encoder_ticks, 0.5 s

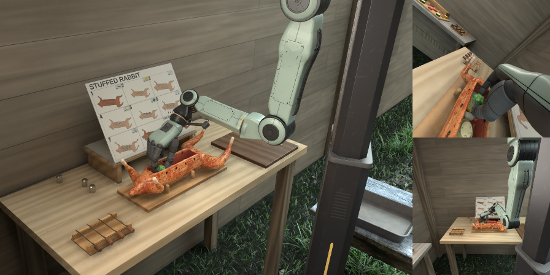R joints 15 -1 98 46 -87 -79, 499 55 93, 10 15 -98, 40 90 18, 21, tips 20 27 149, 20 83 150, 8 53 82, -13 50 73. Torso joints 831. Base. Camera -15 1236 839, 25 -86 -44, -95 -30 4
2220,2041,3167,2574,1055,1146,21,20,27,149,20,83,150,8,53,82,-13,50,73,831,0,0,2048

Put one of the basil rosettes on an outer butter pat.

2219,2040,3149,2574,1070,1131,24,20,26,149,20,85,150,8,53,82,-13,50,74,831,0,0,2048
